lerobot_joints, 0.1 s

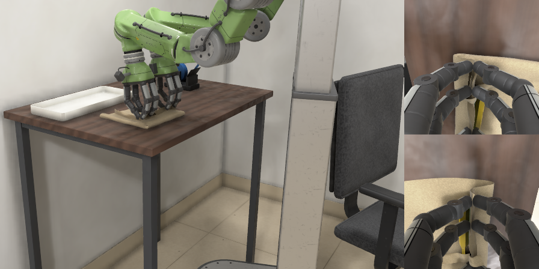R joints -21 -32 49 79 59 -135 -86, 316 -70 40, -20 8 -98, -91 34 22, 0, tips 18 -5 147, 18 9 148, -18 6 148, -18 -9 148. L joints -27 -11 31 81 122 148 -53, 359 48 40, -20 7 -98, 92 -34 -21, 0, tips 18 9 147, 18 -6 147, -18 -7 147, -18 8 147. Torso joints 841. Base. Camera -56 1344 441, 17 -93 -32, -98 -19 3
{"right_j1.pos": -21.0, "right_j2.pos": -31.5, "right_j3.pos": 49.2, "right_j4.pos": 79.5, "right_j5.pos": 58.8, "right_j6.pos": -134.9, "right_j7.pos": -86.4, "right_grip.pos": 0, "right_thumb_x.pos": 18.1, "right_thumb_y.pos": -5.4, "right_thumb_z.pos": 146.8, "right_index_x.pos": 18.4, "right_index_y.pos": 8.6, "right_index_z.pos": 147.8, "right_middle_x.pos": -18.4, "right_middle_y.pos": 6.3, "right_middle_z.pos": 148.0, "right_ring_x.pos": -18.4, "right_ring_y.pos": -9.1, "right_ring_z.pos": 147.5, "left_j1.pos": -27.2, "left_j2.pos": -10.7, "left_j3.pos": 30.6, "left_j4.pos": 80.7, "left_j5.pos": 121.8, "left_j6.pos": 147.5, "left_j7.pos": -52.6, "left_grip.pos": 0, "left_thumb_x.pos": 18.4, "left_thumb_y.pos": 8.6, "left_thumb_z.pos": 146.8, "left_index_x.pos": 18.4, "left_index_y.pos": -6.5, "left_index_z.pos": 147.5, "left_middle_x.pos": -18.4, "left_middle_y.pos": -6.6, "left_middle_z.pos": 147.3, "left_ring_x.pos": -18.4, "left_ring_y.pos": 8.4, "left_ring_z.pos": 146.9, "t1.pos": 840.6, "forward.pos": 0.0, "left.pos": 0.0, "turn_left.pos": 0.0}

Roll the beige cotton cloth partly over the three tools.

{"right_j1.pos": -20.9, "right_j2.pos": -30.9, "right_j3.pos": 48.6, "right_j4.pos": 79.3, "right_j5.pos": 58.1, "right_j6.pos": -134.2, "right_j7.pos": -87.0, "right_grip.pos": 0, "right_thumb_x.pos": 18.3, "right_thumb_y.pos": 13.3, "right_thumb_z.pos": 136.5, "right_index_x.pos": 18.4, "right_index_y.pos": -19.7, "right_index_z.pos": 131.7, "right_middle_x.pos": -18.4, "right_middle_y.pos": -21.6, "right_middle_z.pos": 131.2, "right_ring_x.pos": -18.4, "right_ring_y.pos": 18.6, "right_ring_z.pos": 131.9, "left_j1.pos": -27.2, "left_j2.pos": -10.1, "left_j3.pos": 29.8, "left_j4.pos": 80.7, "left_j5.pos": 122.6, "left_j6.pos": 146.5, "left_j7.pos": -51.7, "left_grip.pos": 0, "left_thumb_x.pos": 18.4, "left_thumb_y.pos": -9.6, "left_thumb_z.pos": 137.2, "left_index_x.pos": 18.4, "left_index_y.pos": 21.2, "left_index_z.pos": 131.7, "left_middle_x.pos": -18.4, "left_middle_y.pos": 20.2, "left_middle_z.pos": 131.8, "left_ring_x.pos": -18.4, "left_ring_y.pos": -18.1, "left_ring_z.pos": 132.3, "t1.pos": 840.6, "forward.pos": -0.1, "left.pos": 0.2, "turn_left.pos": 0.0}
